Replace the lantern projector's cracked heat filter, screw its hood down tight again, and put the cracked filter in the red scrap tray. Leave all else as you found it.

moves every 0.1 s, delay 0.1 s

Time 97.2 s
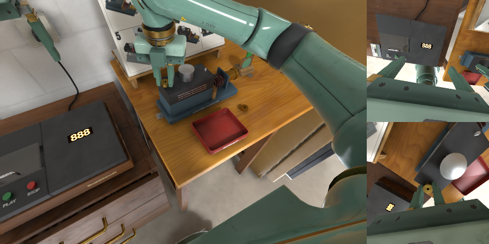C554 R485583346501600500600499508022e552550336 L421552321500600499589500545110e391514258

R499497499500443501500e500500500
R499497499500443501500e500499500
R499496499500443501500e500499500
R499496499500443501500e501498500
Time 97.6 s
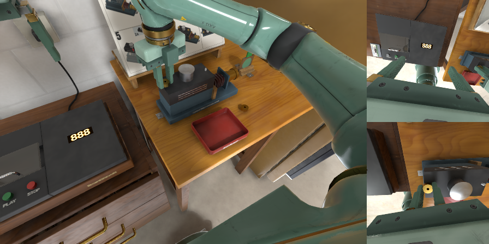C554 R485583346501600500560499580022e552550336 L421552321500600499589500545110e391514258

R499496499500444501500e501497501
R499495499500447501500
R499495499500467501500
R499495499500488501500e501498500
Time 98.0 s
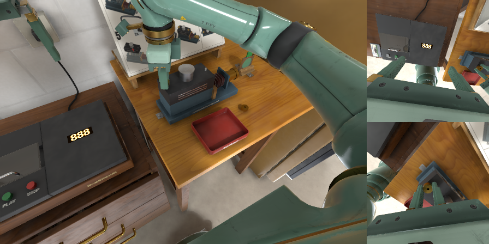C554 R485583346501600500487500599022e552551336 L421552321500600499589500545110e391514258

hold
hold
R500499499500500500500
hold
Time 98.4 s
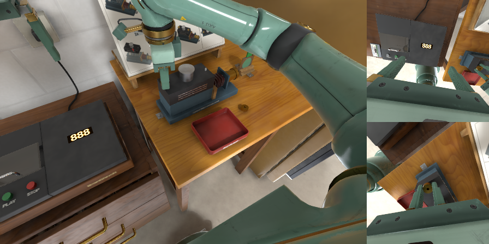C554 R485583346501600500482500598022e552550336 L421552321500600499589500545110e391514258

hold
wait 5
R500499499500504500515
R500497499500524501512
R499496499500545501500
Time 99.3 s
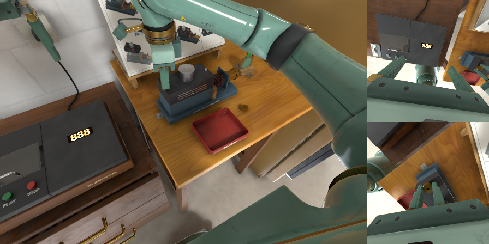C554 R485583346500600500489500599035e553549336 L421552321500600499589500545110e391514258

R500497500500554500500
R500499500499556500500
R500500500499556500500
R501499500500556500500
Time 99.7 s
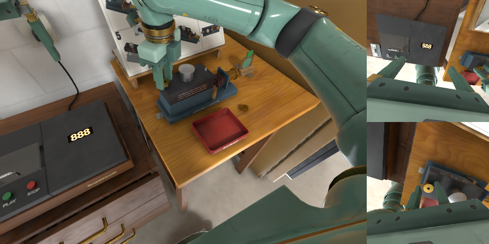C554 R484582346500600500563500578034e555541337 L421552321500600499589500545110e391514258

R501499499500557500500
R500499499499556500500
R500500499499555500500
R500500500500555500500
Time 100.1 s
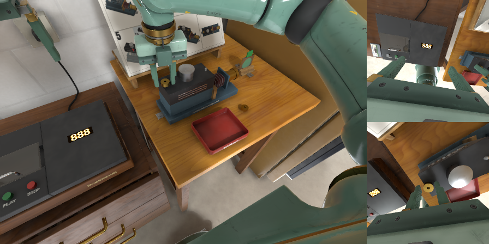C554 R485582346500600500600500505034e556533337 L421552321500600499589500545110e391514258

R500499499500556500500
R501499499499556500500
R501500499499556500500
R500500500499556500500
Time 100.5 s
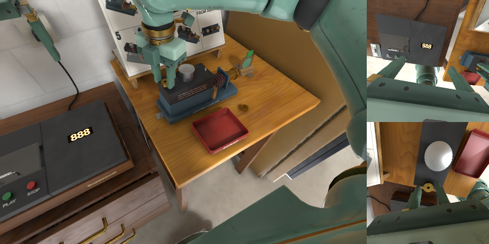C554 R485582346500600500570500429034e556526336 L421552321500600499589500545110e391514258

R500499499499555500500
R500499499500555500500
R500500499500556500500
R500500500499556500500
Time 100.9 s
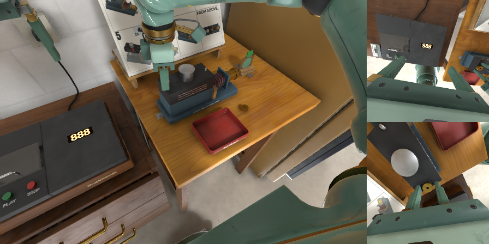C554 R485582346500600501495501400034e556519335 L421552321500600499589500545110e391514258

R500499500499557500500
R501499499499556500500
R501499499500556500500
R500500500500555500500
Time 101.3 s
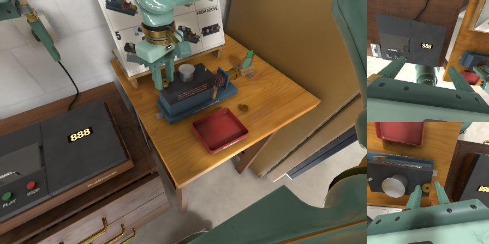C554 R485583346500600500422500438034e554512333 L421552321500600499589500545110e391514258

R500500500499556500500
R500499499499556500500
R500499499500556500500e496490496
R500499499500552500466
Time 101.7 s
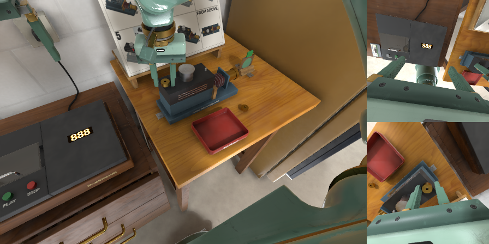C554 R485583346500600500401500516034e552506331 L421552321500600499589500545110e391514258

R501500500500532500500
R500499500500507500500
R499499500500478500500
R499499500500455501500
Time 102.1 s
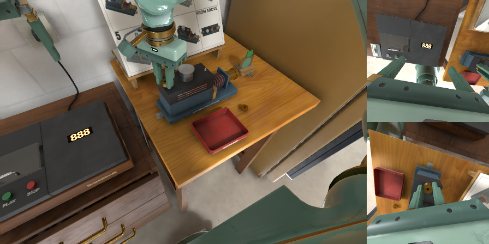C554 R485583346501600500412500547023e551506331 L421552321500600499589500545110e391514259

R499499500500444501500
R499499500501442501500
R499499500501443501500
R498499500501443501500
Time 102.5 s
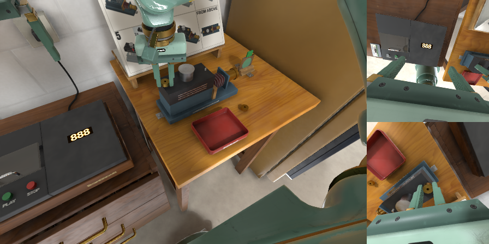C554 R485583346500600500404500470023e554514334 L421552321500600499589500545110e391514258

R498499500500443501500
R498499500500442501500
R499499499501442500500
R499499499501443500500
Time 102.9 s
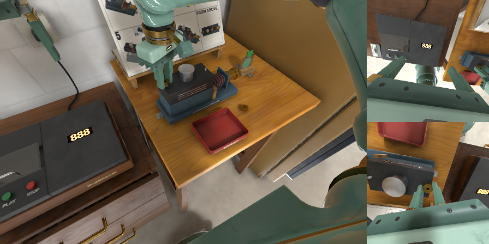C554 R485583346500600500458500409022e556521335 L421552321500600499589500545110e391514258

R499499499501442501500
R499499499500443501500
R499498499500442501500
R499498499501442501500
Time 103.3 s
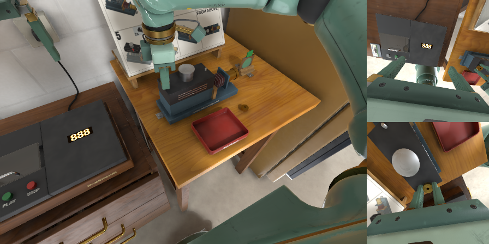C554 R485583346500600500539500408022e556529337 L421552321500600499589500545110e391514258

R499498500501443501500
R499498500501443501500
R499498500501442501500
R499498500501443501500
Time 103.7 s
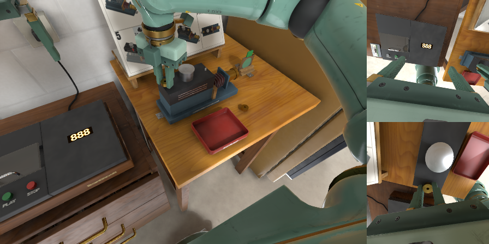C554 R485583346501600500594499467022e556535337 L421552321500600499589500545110e391514258

R499498500501443501500
R499497500500442501500
R499497500500442501500
R499497500501443502500
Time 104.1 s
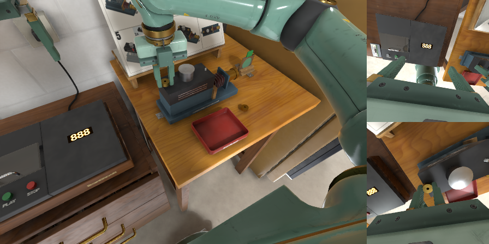C554 R485583346501600500587499548022e554542337 L421552321500600499589500545110e391514258

R499496500500443502500
R499496500500443501500
R498495499500443501500
R498495499501446502500e496510498
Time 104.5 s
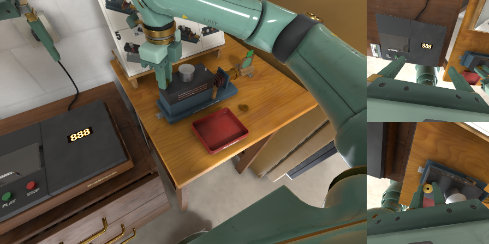C554 R485583346501600500524500597022e553549336 L421552321500600499589500545110e391514258

R498495499500465502500
hold
hold
R499495499500499501500
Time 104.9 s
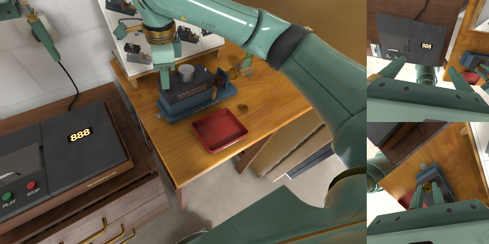C554 R485583346501600500483500599022e552550336 L421552321500600499589501545110e391514258

R500499499500500500500
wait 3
R500499499500500500500
hold
hold
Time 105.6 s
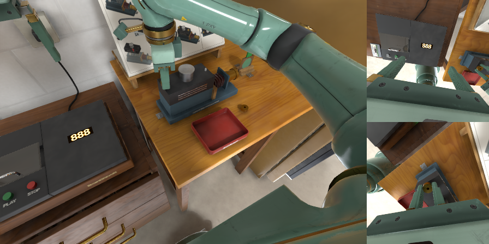C554 R485583346501600500484500599022e552550336 L421552321500600499589500545110e391514258

hold
R500499499500500500500
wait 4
R499497499500521501514
R499496499500545501512
R499496499500555500500
R500498500499555500500
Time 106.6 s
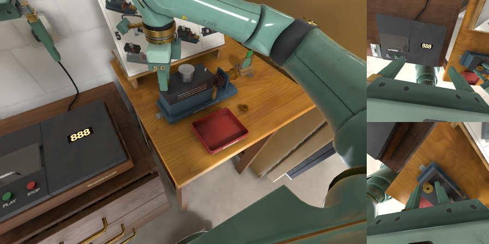C554 R485582346500600500526500597034e554545337 L421552321500600499589500545110e391514258

R500499500499556500500
R500500500500557500500
R500500499500557500500
R501499499500556500500
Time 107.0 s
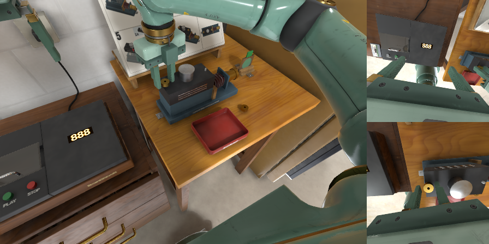C554 R485582346500600500589500545034e555537337 L421552321500600499589500545110e391514258

R501499500499556500500
R500499500499555500500
R500500499500555500500
R500500499500556500500
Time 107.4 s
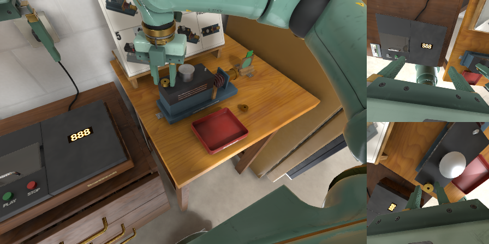C554 R485582346500600500593500464034e556530337 L421552321500600499589500545110e391514258

R501499499499556500500
R500499499499555500500
R500500499499555500500
R500500500500556500500
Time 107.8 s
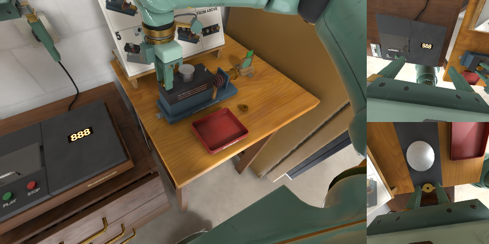C554 R485582346500600500536500407034e556523336 L421552321500600499589500545110e391514258

R500499500500556500500
R500499499499556500500
R501499499499557500500
R501500500500557500500
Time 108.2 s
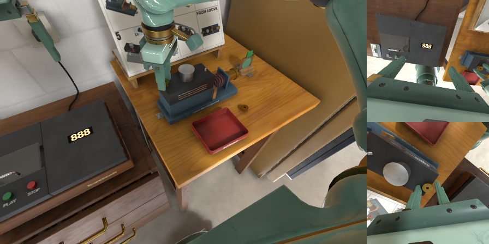C554 R485583346500600500454500411034e555516334 L421552321500600499589500545110e391514259

R500500500500556500500
R500499499499556500500
R500499499499555500500
R500500499500556500500
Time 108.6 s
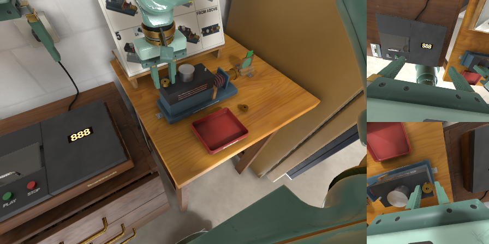C554 R485583346500600500403500475034e553509332 L421552321500600499589500545110e391514258

R501500500500556500500e497490496
R501499500500552500466
R501499500500533500500
R500499499500506500500
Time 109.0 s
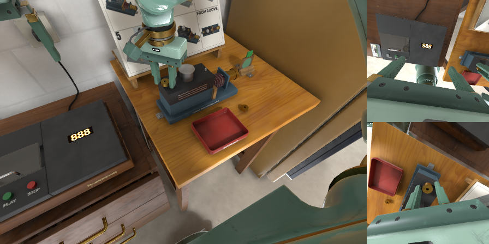C554 R485583346501600500413500549023e551504330 L421552321500600499589500545110e391514258

R499499499500477501500
R499499499500455501500
R499499499500445501500
R499499499501443501500
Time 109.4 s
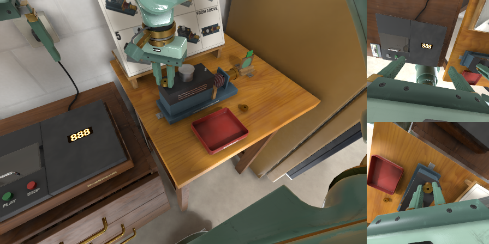C554 R485583346500600500401500511023e553510332 L421552321500600499589500545110e391514258

R499499499501443501500
R499499499500443501500
R499499499500443500500
R499498499500443500500
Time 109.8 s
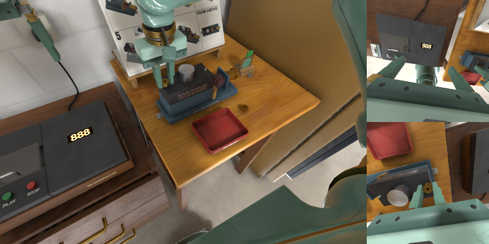C554 R485583346500600500425500434023e555517335 L421552321500600499589500545110e391514258

R499498499500443501500
R499498499500443501500
R499498499501443501500
R499498499501443501500
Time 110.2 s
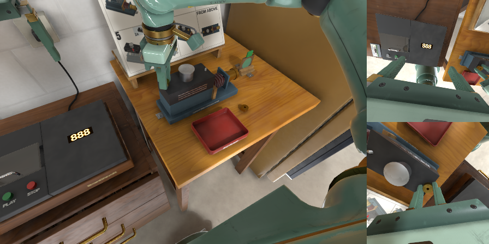C554 R485583346500600500498500400023e556525336 L421552321500600499589500545110e391514258

R499498499501443501500
R499498499501443501500
R500498499501443501500
R499498500501443501500
